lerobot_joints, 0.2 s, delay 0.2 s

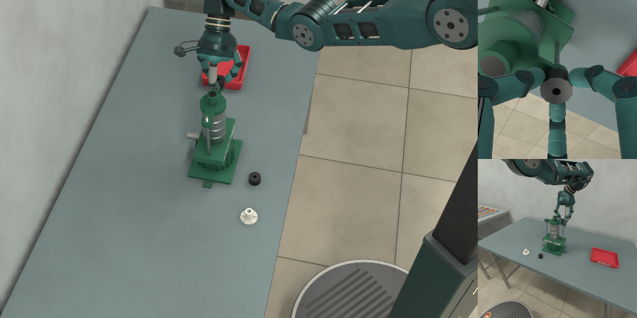R joints -13 50 40 36 -109 67, 567 175 254, 0 0 -100, 67 -74 0, 29, tips 0 -23 152, 19 11 152, -20 12 152. Torso joints 834. Base. Camera -355 781 1363, 49 -36 -79, -59 -81 0
{"j1.pos": -12.8, "j2.pos": 50.4, "j3.pos": 40.1, "j4.pos": 36.5, "j5.pos": -108.8, "j6.pos": 67.0, "grip.pos": 20, "thumb_x.pos": 0.0, "thumb_y.pos": -23.2, "thumb_z.pos": 151.9, "index_x.pos": 19.1, "index_y.pos": 11.0, "index_z.pos": 151.7, "middle_x.pos": -20.4, "middle_y.pos": 11.8, "middle_z.pos": 152.0, "t1.pos": 834.0, "forward.pos": 0.0, "left.pos": 0.0, "turn_left.pos": 0.0}

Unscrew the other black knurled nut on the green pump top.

{"j1.pos": -12.1, "j2.pos": 37.0, "j3.pos": 66.7, "j4.pos": 38.4, "j5.pos": -91.3, "j6.pos": 110.4, "grip.pos": 29, "thumb_x.pos": 0.0, "thumb_y.pos": -31.7, "thumb_z.pos": 152.0, "index_x.pos": 25.2, "index_y.pos": 14.1, "index_z.pos": 151.6, "middle_x.pos": -25.7, "middle_y.pos": 14.9, "middle_z.pos": 152.0, "t1.pos": 834.0, "forward.pos": 0.0, "left.pos": 0.0, "turn_left.pos": 0.0}
